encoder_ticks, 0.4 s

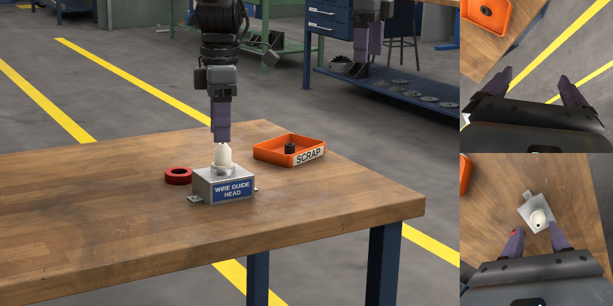R joints 19 54 -59 92 -55 -35 -109, 324 -336 122, 0 0 -100, 55 -83 0, 51. L joints 7 -3 -19 86 -2 -94 21, 453 98 202, 0 0 -100, 0 100 0, 94. Torso joints 786. Base. Camera 922 -1458 491, -44 85 -31, 89 46 0
2263,2660,1379,3092,1422,1650,813,51,2130,2018,1831,3029,2027,980,2288,94,786,0,0,2048

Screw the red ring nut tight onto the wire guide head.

2179,2720,1355,3232,1482,1593,861,71,2130,2018,1830,3030,2027,979,2289,94,786,0,0,2048
